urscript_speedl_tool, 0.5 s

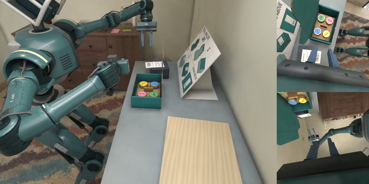R -98 354 714, 4 24 97, -100 6 3, 31. L 32 404 1017, -1 90 -45, -100 1 5, 32. Base. Camera 632, -2 58 81, 100 4 0

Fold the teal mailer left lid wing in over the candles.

speedl(in_tool([0.000, 0.000, 0.000, 0.00, 0.00, 0.00]), a=5) # right
rq_move(183) # right
speedl(in_tool([0.000, 0.000, 0.000, 0.00, 0.00, 0.00]), a=5) # left
rq_move(180) # left
set_base([-0.014, 0.104, -0.173])
